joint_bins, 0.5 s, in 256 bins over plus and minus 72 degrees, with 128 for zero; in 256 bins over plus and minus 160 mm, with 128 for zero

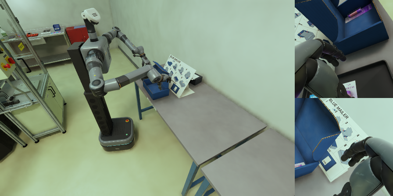R joints 16 77 -12 108 105 -49 -33, 577 -305 1125, 17 20 -96, 63 73 27, 75, tips 16 1 124, 28 92 125, 6 93 125, -17 93 121. L joints 44 91 -72 129 75 -27 0, 470 221 1001, 0 0 -100, -61 79 0, 87, tips 17 5 124, 28 -98 125, 6 -99 125, -17 -99 121. Torso joints 792. Base. Camera 403 -1184 1737, 3 77 -64, 100 -9 -5

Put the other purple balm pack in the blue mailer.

128 128 128 128 128 128 128 200 128 128 128 128 128 128 128 128 128 128 128 128 131 124 138 97 195 105 44 231 128 128 128 128 128 128 128 128 128 128 128 128 128 128 128 128
